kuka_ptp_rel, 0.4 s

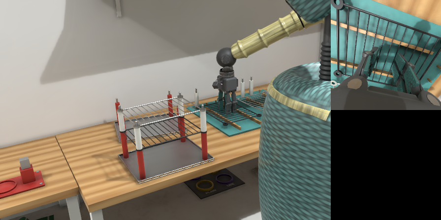R joints 135 44 34 108 -64 -63 -37, 713 -307 42, 0 1 -100, 98 -20 0, 47. Torso joints 531. Base. Camera -422 780 651, 78 -52 -36, -58 -81 -8

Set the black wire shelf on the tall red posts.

PTP_REL {A1 -0.64, A2 0.02, A3 0.00, A4 0.01, A5 -0.49, A6 0.47, A7 0.22}
SET_torso({t1 1.3})
